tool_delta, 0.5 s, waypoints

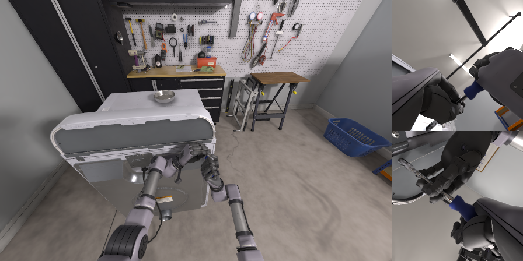R 86 419 333, 38 -91 16, -92 -38 0, 0, tips 26 63 108, 22 41 66, 5 41 66, -11 36 61, -27 37 50. L 54 481 404, 98 3 18, -3 100 0, 0, tips 14 -46 123, 21 -52 126, 5 -46 124, -11 -51 121, -30 -54 109. Base. Head 0 40. Camera 1385, 0 64 76, 100 0 0

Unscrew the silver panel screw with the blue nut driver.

R485552479410464499500t502519482i500501495m500500497r500502495l500499507 L496501491500499500501t507462474i498528485m500509495r500505498l499501500 B500500500
